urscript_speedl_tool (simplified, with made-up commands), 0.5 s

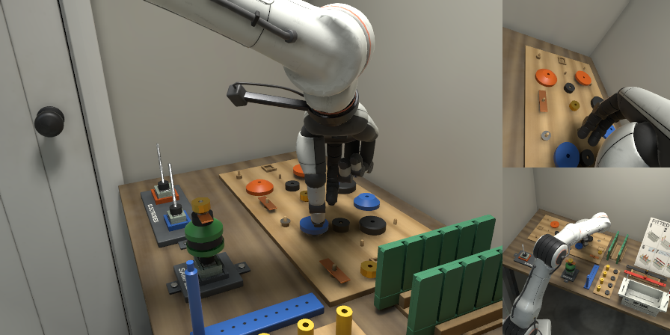R 98 310 591, 0 100 0, 28 0 96, 53, tips 22 29 176, 33 103 178, 9 103 178, -14 57 94, -30 56 85. Camera 1228, -2 38 93, 100 5 0

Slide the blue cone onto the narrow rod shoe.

speedl(in_tool([0.019, 0.001, 0.060, -0.01, -0.01, 0.00]), a=5)
rq_move(155)
set_thumb([0.000, 0.000, 0.000])
set_index([0.000, 0.000, 0.000])
set_middle([0.000, 0.000, 0.000])
set_ring([0.000, 0.000, 0.000])
set_little([0.000, 0.000, 0.000])
